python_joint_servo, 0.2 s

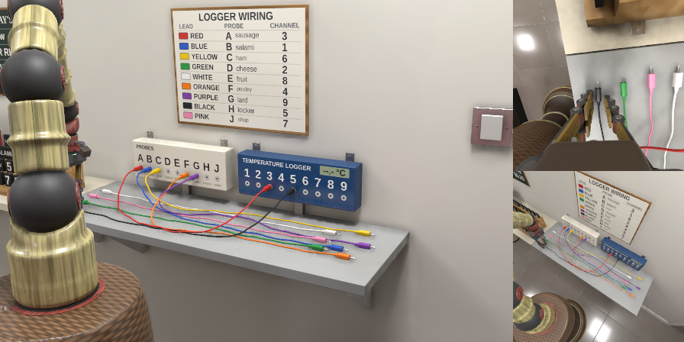R joints -43 15 30 91 1 45 -43, 440 392 20, -1 0 -100, 100 -8 -1, 22. Torso joints 146. Base. Camera -636 -837 549, 83 48 -28, 49 -87 -3
arm.servo_j([-0.759, 0.254, 0.521, 1.581, 0.012, 0.790, -0.742])
arm.gripper.move(0.022)
torso.move(0.146)
base.move(0.000, 0.000, 0.000)

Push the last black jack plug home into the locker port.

arm.servo_j([-0.758, 0.256, 0.525, 1.583, 0.012, 0.781, -0.744])
